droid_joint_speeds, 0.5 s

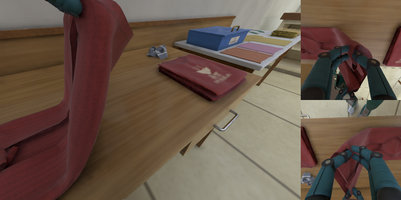R joints 104 25 -65 101 -80 97 152, 329 69 1061, 0 0 -100, -60 80 0, 0, tips 0 -5 146, 12 9 146, -12 9 146. L joints 90 55 -61 94 -83 102 4, 474 169 1063, 0 0 -100, 57 -82 0, 0, tips 0 5 146, 12 -12 147, -12 -10 146. Torso joints 487. Base. Head 0 42. Camera 192 0 1051, 74 0 -67, 0 -100 0

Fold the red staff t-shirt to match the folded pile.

[0.00, 0.00, 0.00, 0.00, 0.00, 0.00, 0.00, 1.00, 0.000, 0.000, 0.000, 0.000, 0.000, 0.000, 0.000, 0.000, 0.000, 0.00, 0.00, 0.00, -0.01, 0.00, 0.00, -0.01, 1.00, 0.000, 0.000, 0.000, 0.000, 0.000, 0.000, 0.000, 0.000, 0.000, 0.000, 0.000, 0.000, 0.000, 0.00, 0.00]
